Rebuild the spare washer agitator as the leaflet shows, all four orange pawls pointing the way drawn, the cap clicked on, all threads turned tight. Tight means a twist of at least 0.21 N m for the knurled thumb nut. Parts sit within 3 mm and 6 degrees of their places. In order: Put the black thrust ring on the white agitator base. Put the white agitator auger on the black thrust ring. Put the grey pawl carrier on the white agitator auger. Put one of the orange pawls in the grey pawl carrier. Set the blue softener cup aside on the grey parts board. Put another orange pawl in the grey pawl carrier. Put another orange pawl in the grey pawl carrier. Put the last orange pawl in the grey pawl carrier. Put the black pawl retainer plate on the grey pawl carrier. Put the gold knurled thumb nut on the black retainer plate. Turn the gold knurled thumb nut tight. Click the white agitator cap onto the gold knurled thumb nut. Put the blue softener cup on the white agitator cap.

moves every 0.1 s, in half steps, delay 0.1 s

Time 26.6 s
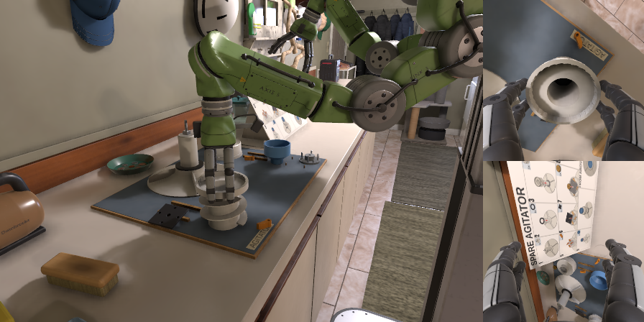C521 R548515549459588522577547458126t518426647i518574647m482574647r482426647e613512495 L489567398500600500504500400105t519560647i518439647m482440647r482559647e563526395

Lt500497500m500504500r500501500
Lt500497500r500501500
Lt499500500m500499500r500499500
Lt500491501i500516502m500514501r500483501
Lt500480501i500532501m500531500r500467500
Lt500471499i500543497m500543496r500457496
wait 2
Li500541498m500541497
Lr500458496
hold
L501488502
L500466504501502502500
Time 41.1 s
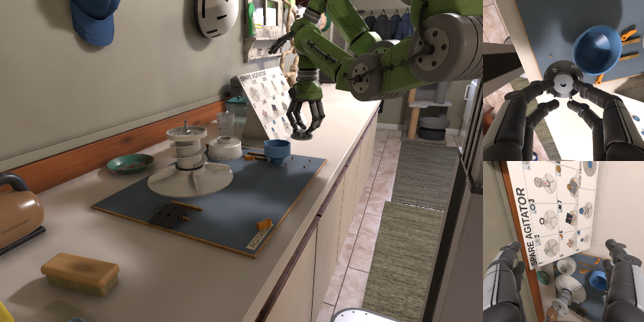C521 R548515550459588522577547458126t518426647i518574647m482574647r482426647e613511495 L547559485500600501423499564025t518520647i518479647m482489644r482512644e572514414

L408444473504462503500i500514495r500496499
L405448472505460504500t500491497i500512496m500499500r500501500
L403454473508460507500t500493498i500509498m500496502r500504502
L402458471510460506500t500494498i500507498m500494502r500506502
L400462470507458505500t500495498i500506498m500494502r500506502
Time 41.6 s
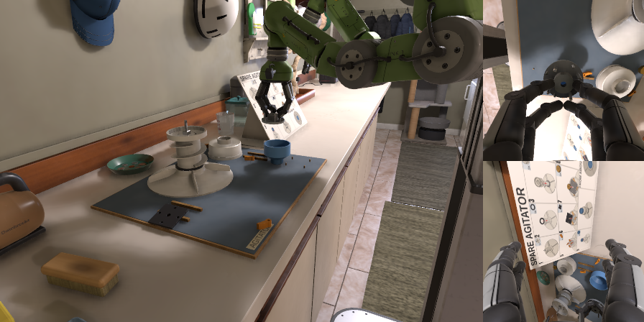C521 R548515550458588522577547458126t518426647i518574647m482574647r482426647e613511495 L521545479496600507405494531026t518520647i518479647m482491643r482510643e565509415

L399468473501458502500t500496499i500505499m500495502r500505502
L399472473496460497500i500506498m500497501r500503501
L397474474492460493500t500493498i500512496m500503499r500498499
L394478473492460493500i500513496r500496499
L394480473494462494500i500511497
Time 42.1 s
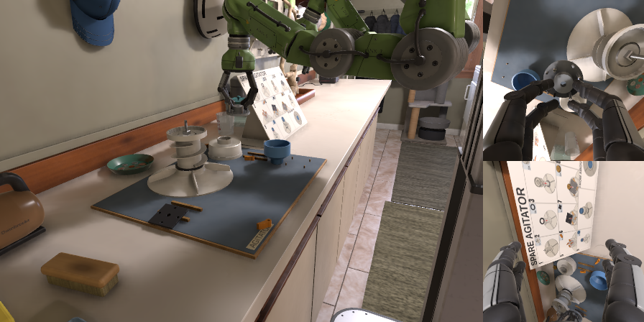C521 R548515550458588522577547458126t518426647i518574647m482574647r482426647e614511495 L493537471497600503400497493026t518520647i518479647m482487645r482514645e547500422

L398486471495464496500i500510498e425458518
L400492470497464499500i500509498m500499500r500501500e427462512
L412498475501466502500t500494498i500507498m500498501r500503501
L427502478501470502500t500495498i500506498m500496501r500504501
L449504485501474502500i500505498m500496501r500504501
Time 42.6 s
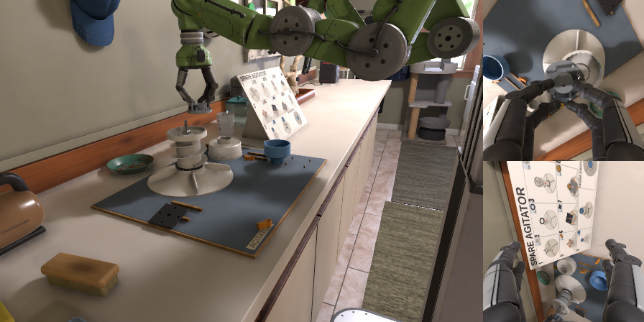C521 R548515550459588522577547458126t518426647i518574647m482574647r482426647e614511494 L467536465501600499408501461026t518520647i518479647m482488644r482513645e529492425

L470506491499480503500t500496499
L486504496500488504500t500494498i500511496m500502499r500498499
L496502497t500491497i500516494m500507497r500492497
L502504499t500489496i500517494m500509497r500491497
L502506499r500493497
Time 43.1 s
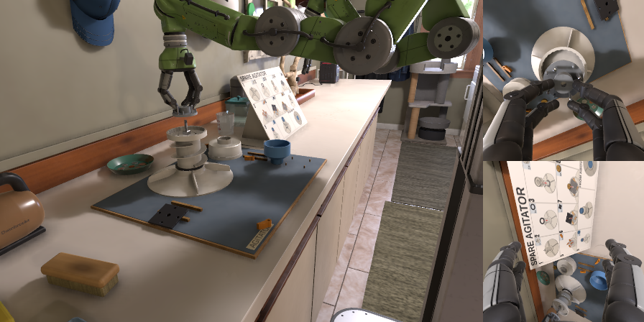C521 R548515550459588522577547458126t518426647i518574647m482574647r482426647e614511494 L460537463500600499414500450025t518520647i518479646m482489643r482511644e526493426

L502506499i500515496r500497499
L502506499t500490497i500513497m500500501r500501501
L502506499t500492497i500511497m500498501r500502501
L504504498t500493498i500510497m500496501r500504501
L504502498t500495499i500508498m500495502r500505502
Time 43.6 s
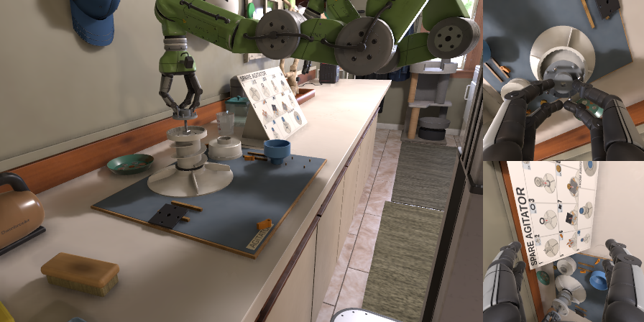C521 R547515550459588522577547458126t518426647i518574647m482574647r482426647e614511494 L460539463500600499413499450025t518520647i518479647m482492643r482509643e526495425

L504502498i500507498m500495502r500505502
Lm500496501
Lt500495498i500506498m500497501r500503501
L502500499i500505499m500497501r500503501
hold
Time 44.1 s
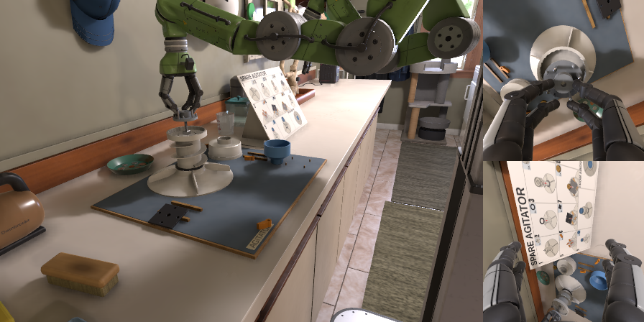C521 R548515550459588522577547458126t518426647i518574647m482574647r482426647e614511494 L460540463500600500413499450026t518520647i518478647m482486645r482514645e526495426

Lt500494498i499510497m500502499r500498499
Lt500493498i499513496m500505498r500495498
Li499514495m500506498r500494498
Lt500492497i499514495
Li499511497m500501500r500499500
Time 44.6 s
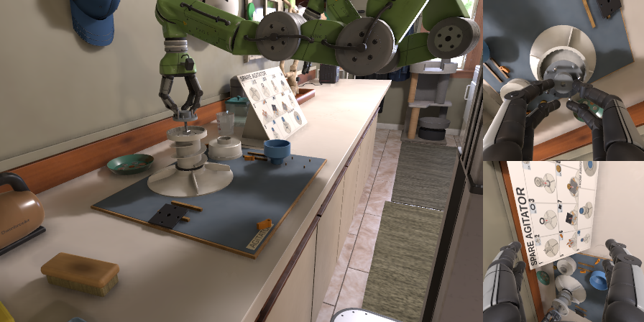C521 R548515550459588522577547458126t518426647i518574647m482574647r482426647e614511494 L460540463500600500413499450025t518520647i518479647m482489644r482511644e526495426

L501502497502494499500t500493498i499509497m500499500r500501500
L498504496501488497500i499508498m500497501r500502501
L498506496t500494499i499508498r500503501
L501508497500496500500i499508498
L504510498
